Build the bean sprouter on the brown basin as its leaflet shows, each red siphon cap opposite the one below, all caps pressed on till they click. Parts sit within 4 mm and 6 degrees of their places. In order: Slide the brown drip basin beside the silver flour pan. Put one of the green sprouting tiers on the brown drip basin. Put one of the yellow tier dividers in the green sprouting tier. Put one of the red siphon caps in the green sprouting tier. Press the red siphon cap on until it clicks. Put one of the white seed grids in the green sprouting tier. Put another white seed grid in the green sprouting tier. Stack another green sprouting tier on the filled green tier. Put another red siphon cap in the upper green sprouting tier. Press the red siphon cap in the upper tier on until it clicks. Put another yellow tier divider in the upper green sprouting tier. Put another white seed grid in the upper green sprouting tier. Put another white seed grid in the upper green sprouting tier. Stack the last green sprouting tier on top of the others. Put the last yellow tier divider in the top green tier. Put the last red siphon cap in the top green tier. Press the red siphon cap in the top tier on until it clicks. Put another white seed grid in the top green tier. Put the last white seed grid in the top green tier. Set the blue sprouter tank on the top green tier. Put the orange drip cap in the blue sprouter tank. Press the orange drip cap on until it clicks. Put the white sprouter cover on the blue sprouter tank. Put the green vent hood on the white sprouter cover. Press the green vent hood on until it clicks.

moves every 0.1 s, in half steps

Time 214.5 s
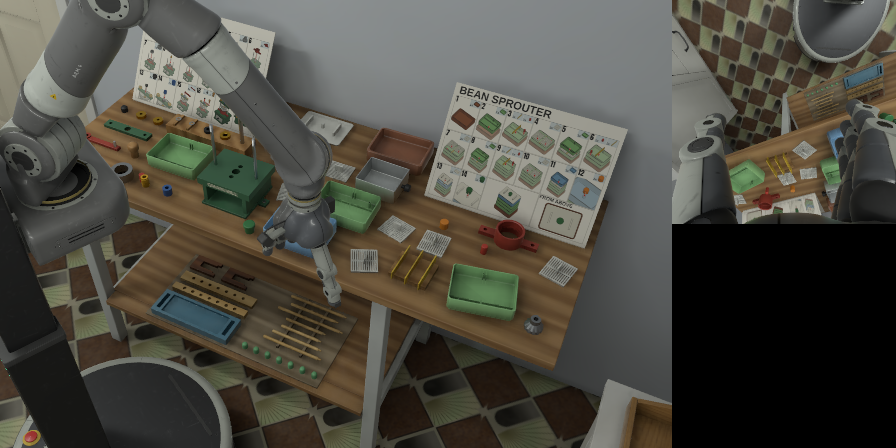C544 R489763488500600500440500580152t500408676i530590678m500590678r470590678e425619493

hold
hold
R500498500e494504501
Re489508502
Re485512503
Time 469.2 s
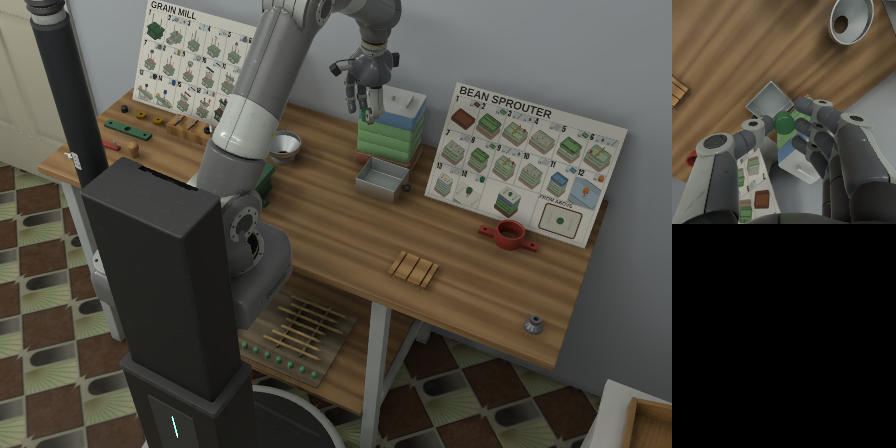C544 R525757614498600508477492597027t500474676i530522678m500524679r470523678e487643530

R561464583502562498500
R557470584500560498500
R551482581500556498500
R540500567502546498500
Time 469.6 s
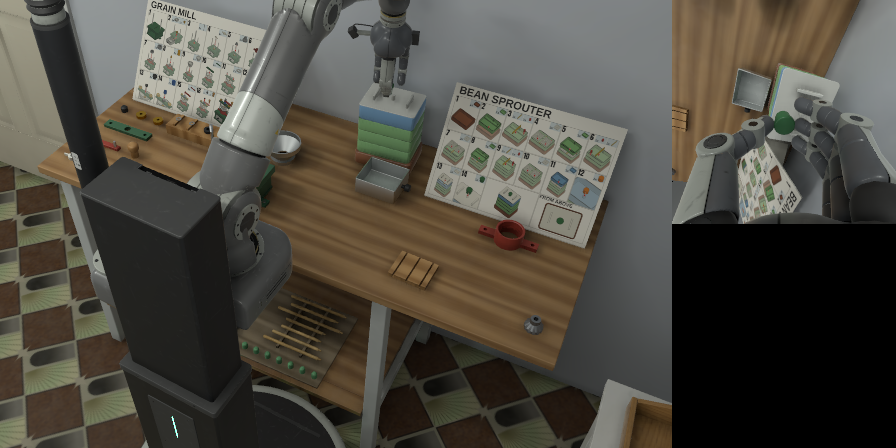C544 R538750633502600507523492597027t500474676i530522678m500524679r470523678e490655545

R526516544502530498500
R514520523502516498500
R506514511
R503506505502502500500
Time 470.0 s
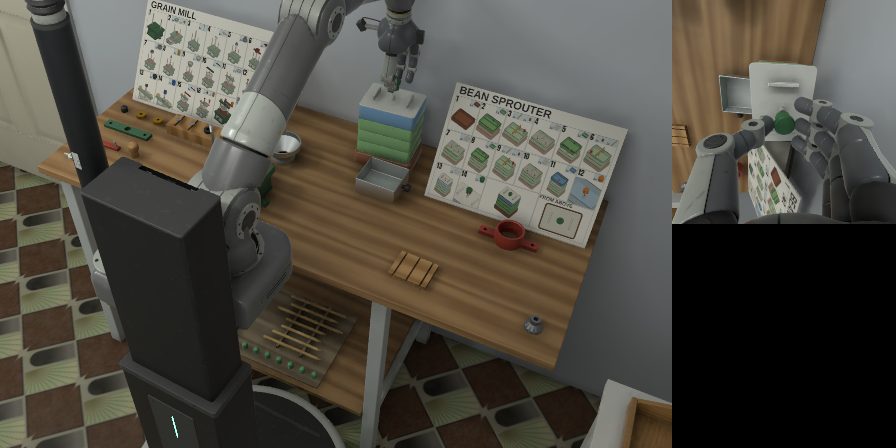C544 R542754640503600508538492592027t500474676i530522678m500524679r470523678e491662551

hold
hold
hold
R498508498504498499500
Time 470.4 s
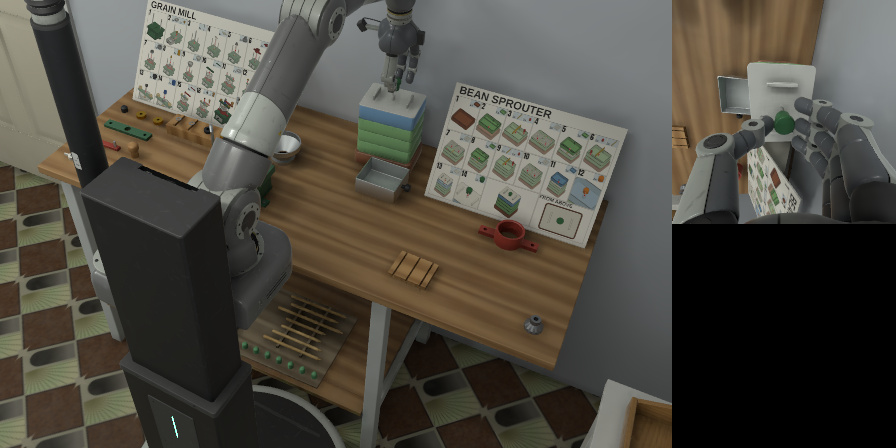C544 R542754640503600508539491592027t500474676i530522678m500524679r470523678e492662551

R499518496508498500500
R499520496506500499500
R498518498
R498514502
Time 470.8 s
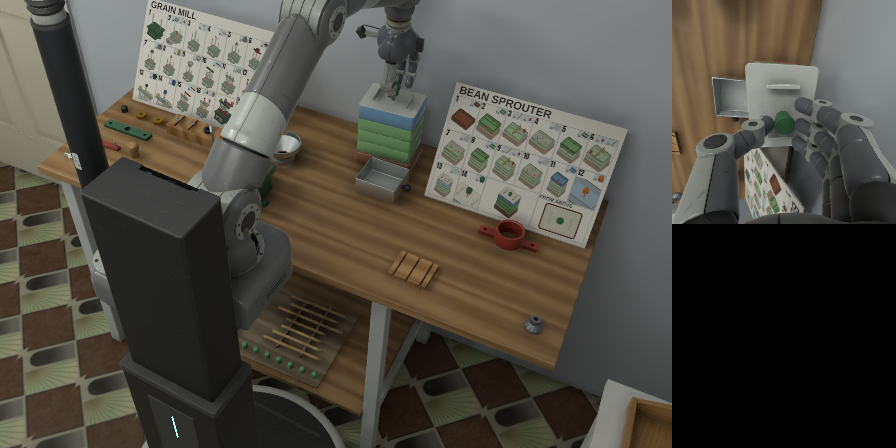C544 R541758639504599512538487591027t500474676i530522678m500524679r470523678e492661549

R500510500
R502508500
R500508500
hold
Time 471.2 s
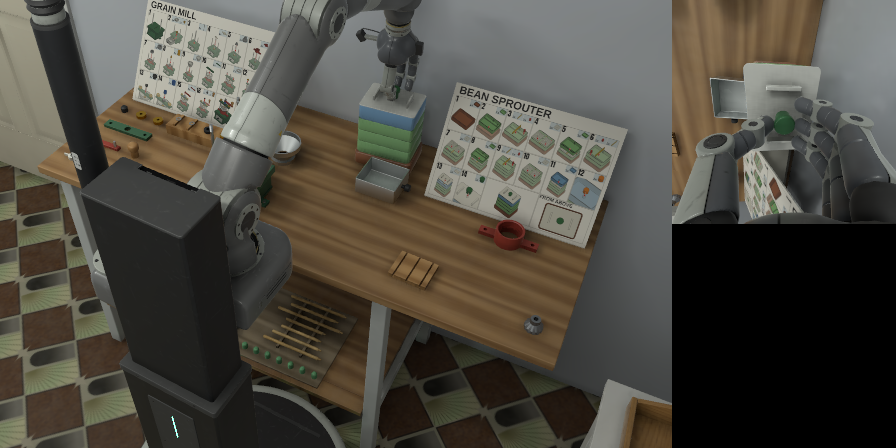C544 R542760640504599512538487591027t500474676i530522678m500524679r470523678e492661550

hold
hold
R500504498
R500508498
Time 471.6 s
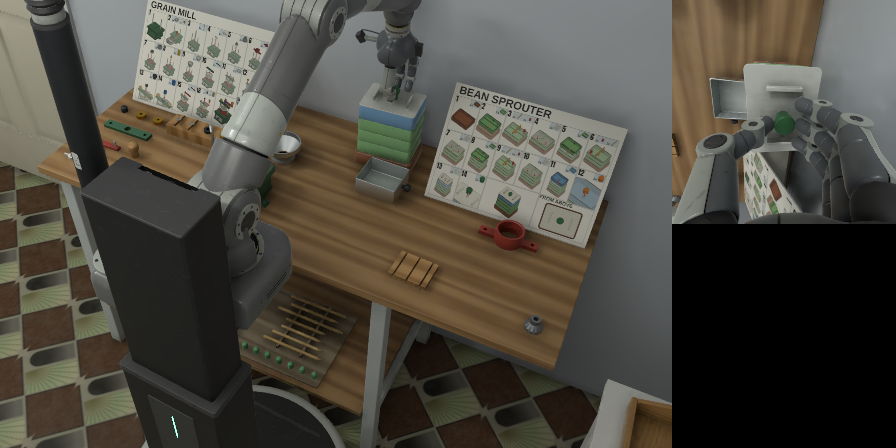C544 R541761639504599512538488592027t500474676i530522678m500524679r470523678e492661550

R500508500
R500506500
hold
hold
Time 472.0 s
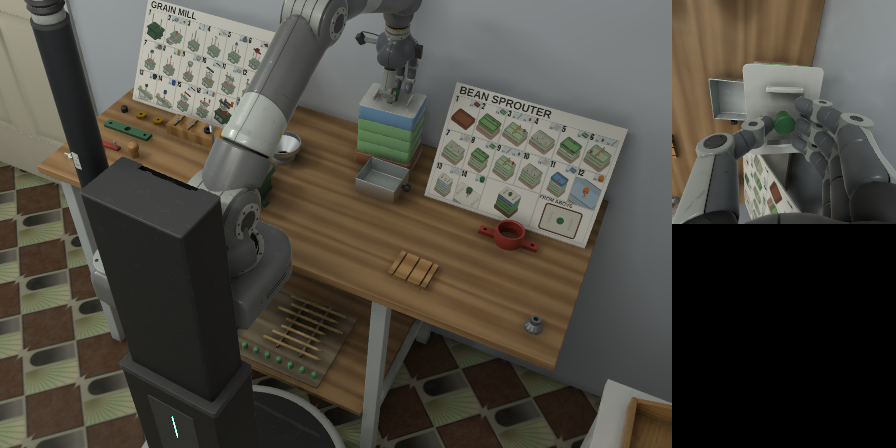C544 R541762640504599512538488592027t500474676i530522678m500524679r470523678e492662550

hold
Rt500501500m500499500
Rt500499500m500499500
Rt500498500i500502500m500502500r500502500
Rt500497500i500503500m500503500r500503500
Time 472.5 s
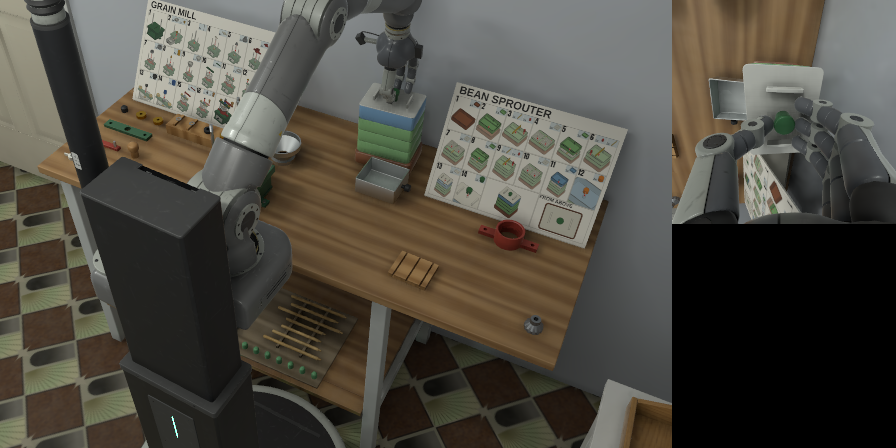C544 R541762640504599512538487592029t500473676i530522678m500525679r470524678e492662550

Rt500496500i500505500m500504500r500504500
Rt500497500i500505500
Rm500501499r500502500
hold
hold
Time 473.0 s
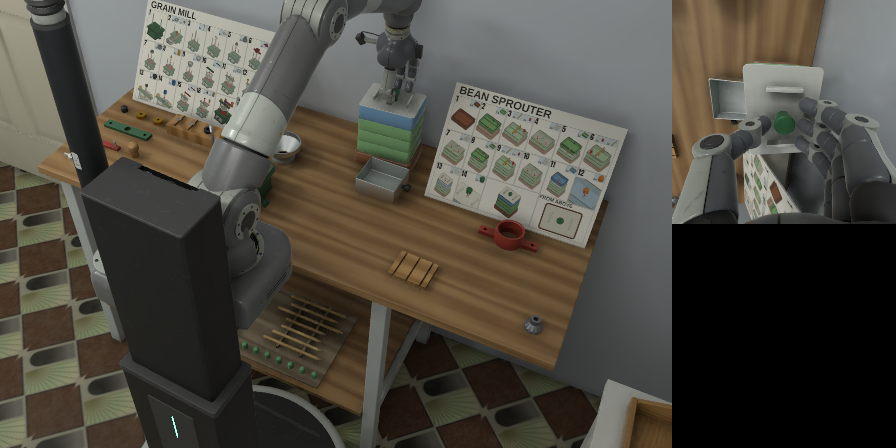C544 R541762639504599512538487592035t500470676i530528678m500528678r470527678e492662550

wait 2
R500498500
R500490500493500503500
R498478498485500505500
R498472498478500506500
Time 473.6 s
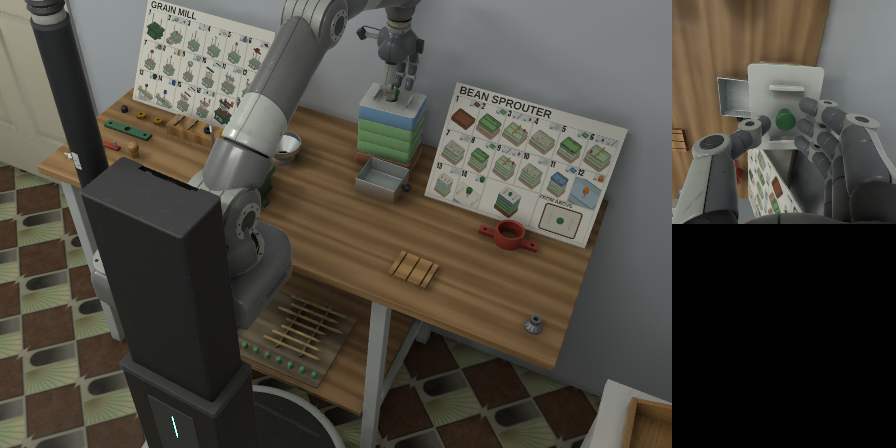C544 R541759639501600505538495592035t500470676i530528678m500528678r470527678e492664552

R496472497478500506500
R498480498485500505500
hold
hold
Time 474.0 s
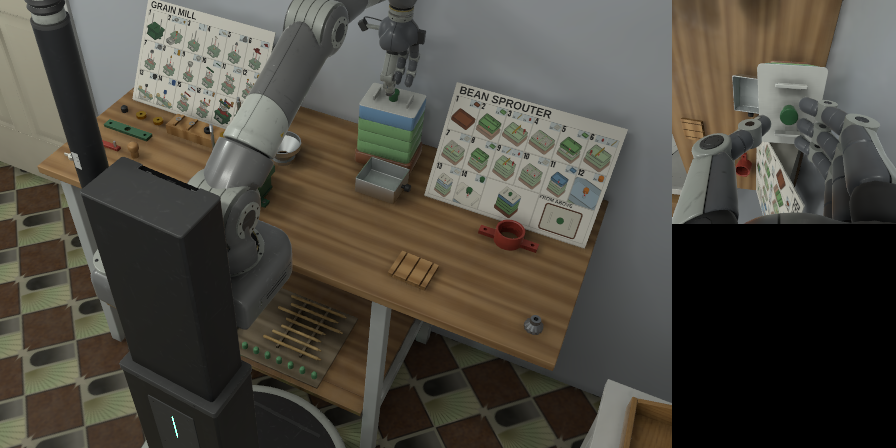C544 R541755638498600496538504592035t500470676i530528678m500528678r470527678e493671557

hold
R498500500
Rt500506500i500494500m500495500r500495500
R500502500
Ri500494500r500495500
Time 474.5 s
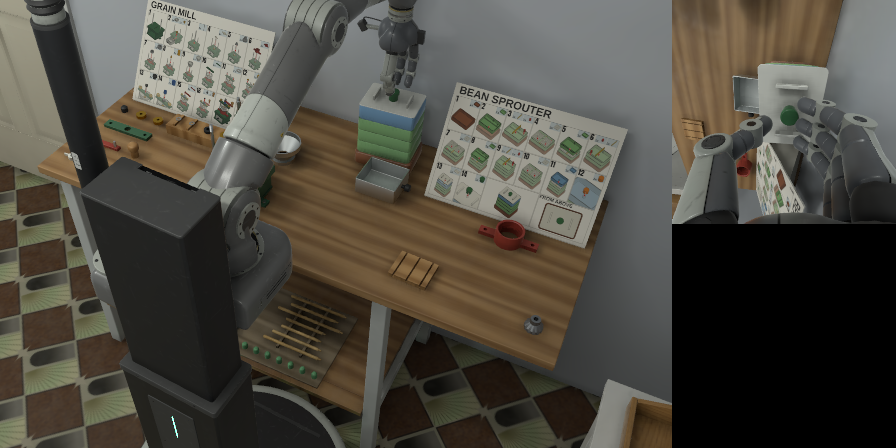C544 R541755638498600496538505592028t500473676i530524678m500525678r470524678e493671557

R500504500t500506500i500494500m500495500r500495500
Rt500505500i500494500m500495500r500495500
R500504500498500500500t500505500i500494500m500495500r500495500
R500504500t500505500i500494500m500495500r500495500
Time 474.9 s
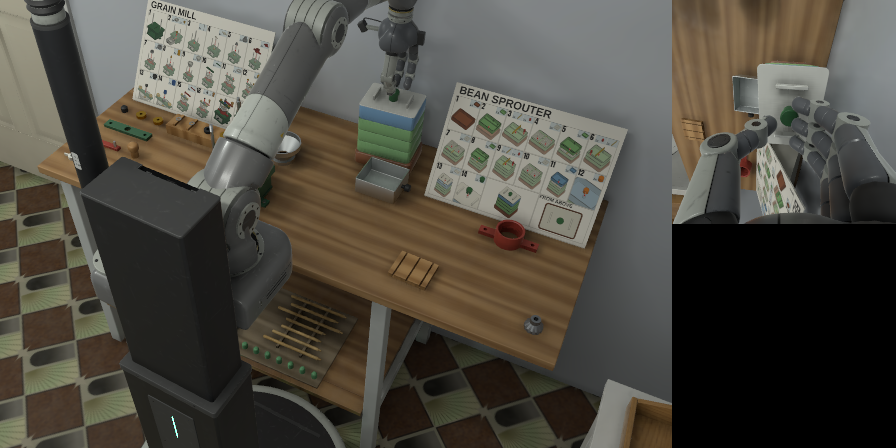C544 R541756638498600496539505592019t500478676i530519678m500520678r470520678e493671557

R498504500t500505500i500494500m500495500r500495500
R498502498t500505500i500494500m500495500r500495500
R500502498t500505500i500494500m500495500r500495500
R500506500t500505500i500494500m500495500r500495500
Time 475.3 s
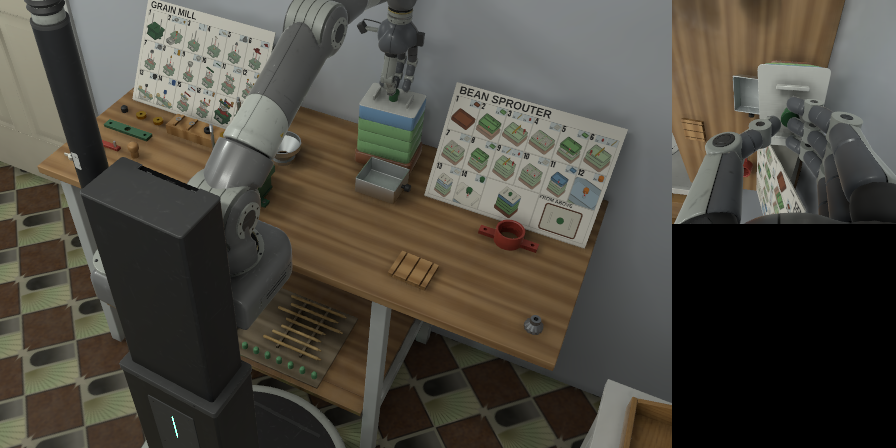C544 R541757638499600495538505592007t500484676i530511679m500514678r470513678e493671557

R500510500t500505500m500495500r500495500
R500514500t500505500m500495500r500495500
R500520500500500502500t500504500m500496501r500496500
R500526498t500503499i500498499m500500501r500498499
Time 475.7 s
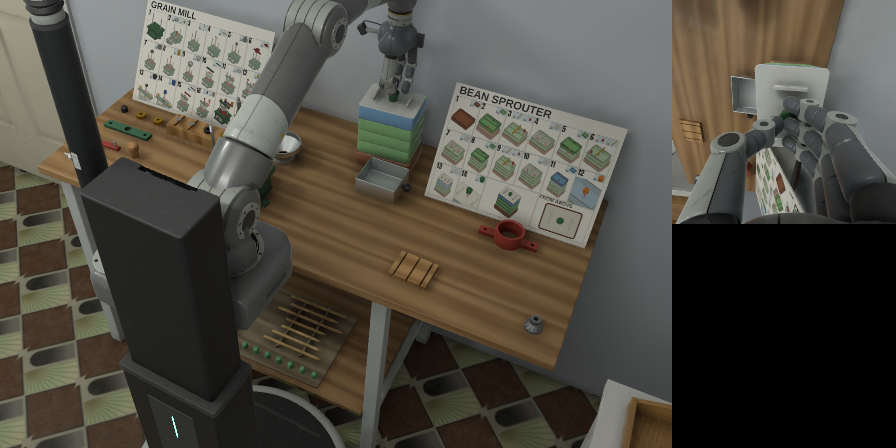C544 R541758639499600496538505592000t500488676i530507679m500509677r470508678e493672558

R498530498t500504498i500498499m500500501r500499499
R499530496r500499499
hold
Rm500501502
Rt500506497i500498499m500500501r500498499
Rt500509497i500497499m500498501r500497499
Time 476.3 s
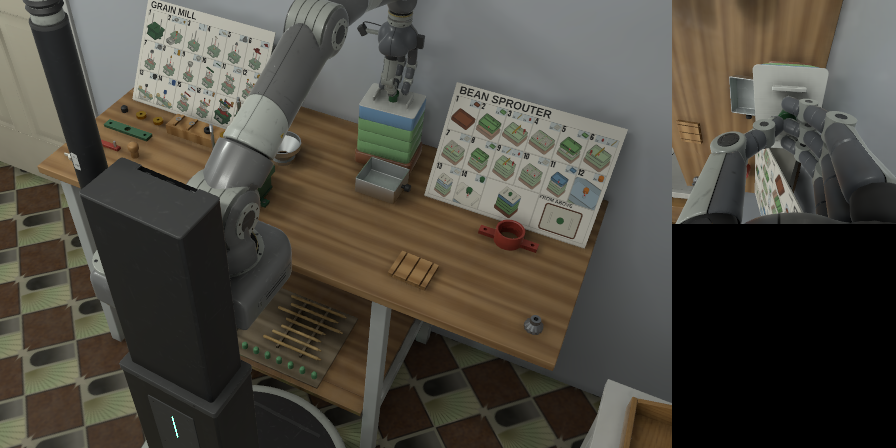C544 R541759639499600496539504592000t500489676i530505678m500508675r470506677e493672558

R499520496
R499506496t500508497
R499494496
R498488498
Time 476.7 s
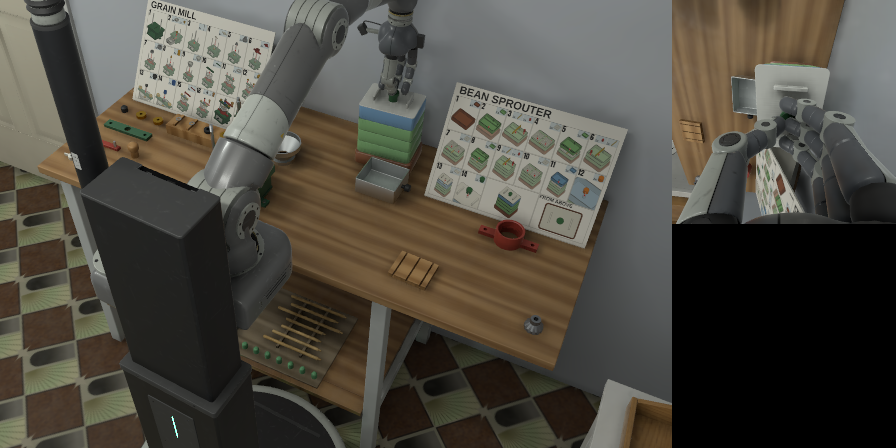C544 R541758638498600495538505592000t500491675i530503677m500510677r470504676e493672557

R500484500
R500486500
R500494500
hold
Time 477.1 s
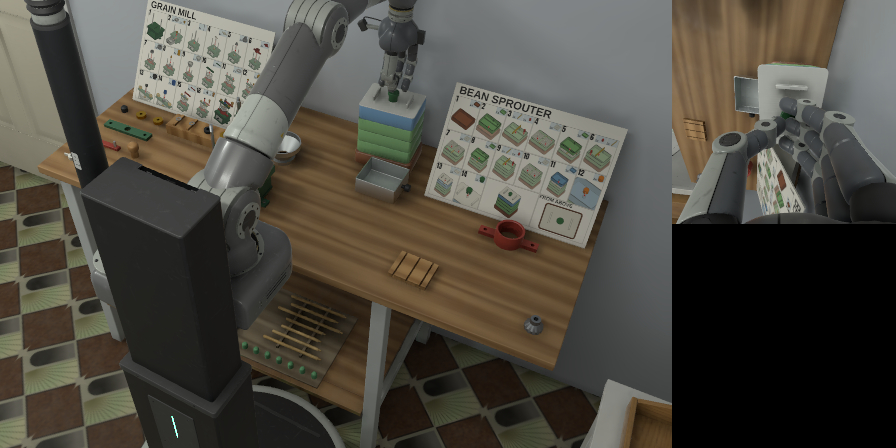C544 R541755638498600495539506592000t500491675i530503677m500510678r470504676e493671557

Rt500504498i500501500m500497499r500501500
Rt500502499i500502501m500498500r500502501
Rt500501499
R496490491t500494502i500509503m500506502r500509503
R486470477t500463509i500539509m500524506r500535508
R474456456502500498500t500436506i500567506m500556506r500571505
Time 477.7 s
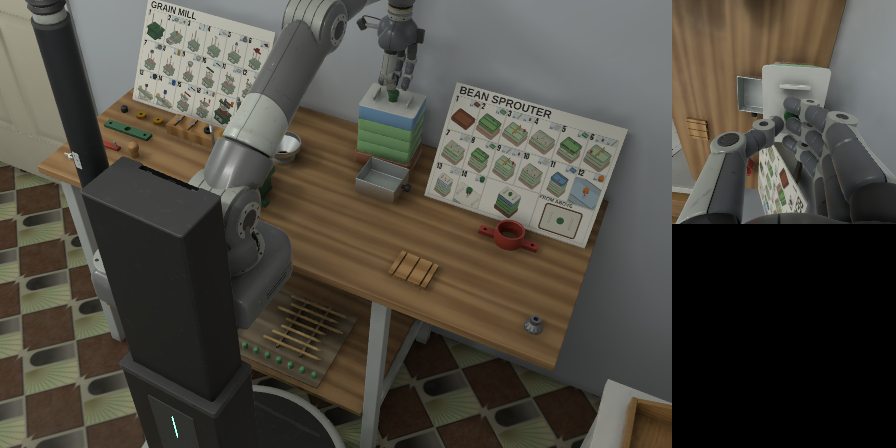C544 R539753636498600495538506592010t500483678i530514681m500516680r470514680e492667555

R460456433t500431501i500572499m500572499r500572500
R451460417502500498500t500446493i500550493r500551494
R446460410504500499500i500529492m500533492r500526492
R446462410t500481493
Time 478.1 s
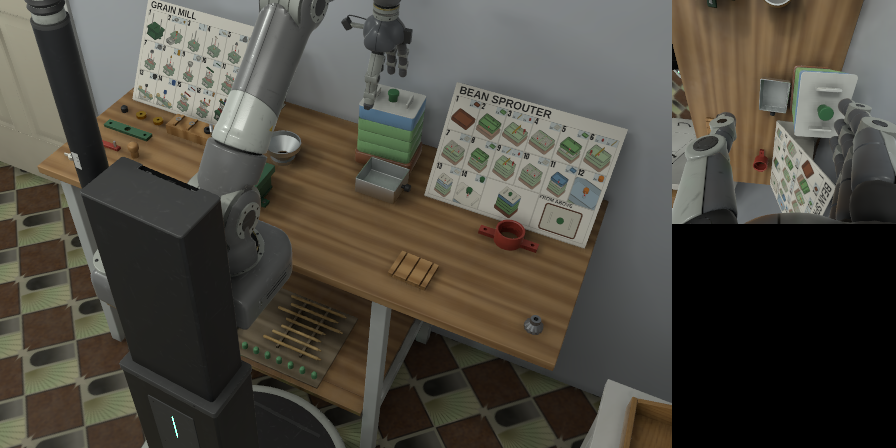C544 R531745622500600498538502592140t500419681i530581681m500583681r470583681e483646538

R449466417500500500500r500506498
R457478430500502500500
R469496449500500500500t500498499
R482508468
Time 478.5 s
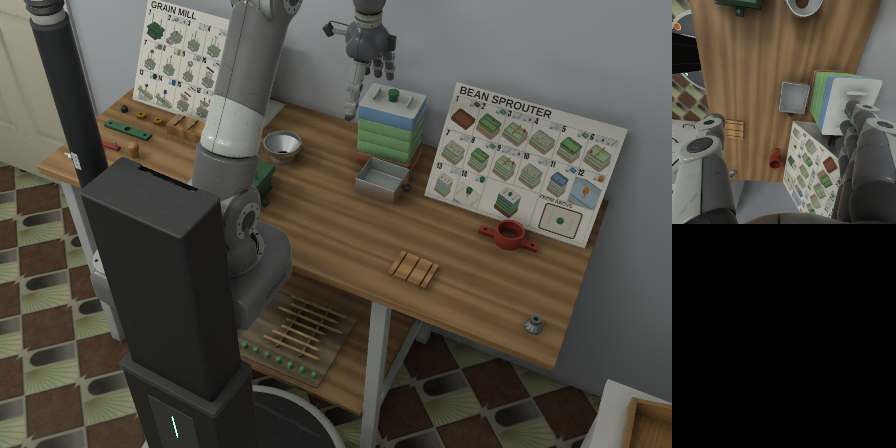C544 R520739603501600501539499592152t500406676i530590678m500591678r470591678e474635523

R492508486t500501500
hold
hold
hold
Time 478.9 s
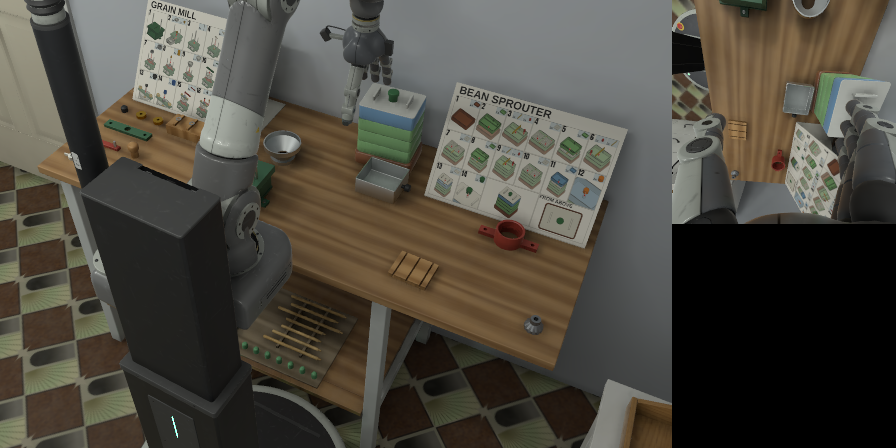C544 R519740602500600500538500592152t500408676i530590678m500591678r470591678e473634522

hold
hold
hold
hold
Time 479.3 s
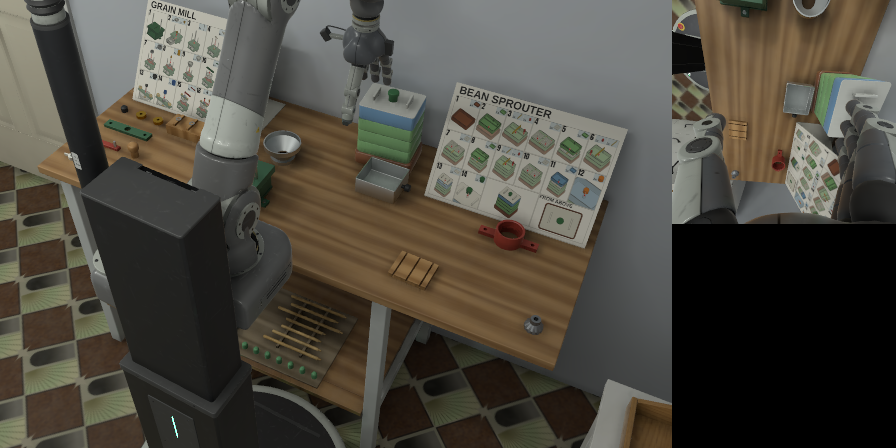C544 R519740602500600500538500592152t500407676i530590678m500591678r470591678e473634522

hold
hold
hold
hold
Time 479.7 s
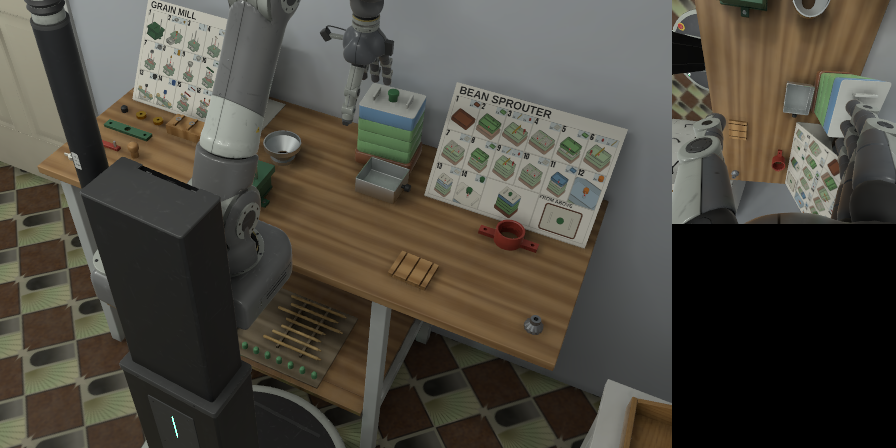C544 R519740602500600500538500592152t500407676i530590678m500591678r470591678e473634522

done
